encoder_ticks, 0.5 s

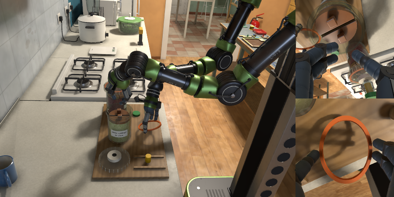R joints -24 14 77 29 -62 132, 542 31 65, 0 0 -100, -43 -90 0, 89, tips 0 -52 146, 12 54 147, -12 54 147. L joints -8 26 80 27 -63 165, 687 51 215, 3 -30 -95, 90 -42 16, 22, tips 0 21 146, 12 -19 146, -12 -19 147. Torso joints 805. Base. Camera 648 948 774, -8 -85 -53, -100 6 6
1780,2204,2926,2376,1345,3546,89,0,-52,146,12,54,147,-12,54,147,1958,2346,2961,2358,1333,3920,22,0,21,146,12,-19,146,-12,-19,147,805,0,0,2048

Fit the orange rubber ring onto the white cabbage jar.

1792,2211,3152,2309,1176,3713,89,0,-52,146,12,55,147,-12,54,147,2044,2362,2896,2304,1318,3830,67,0,42,146,12,-41,146,-12,-42,147,805,0,0,2048
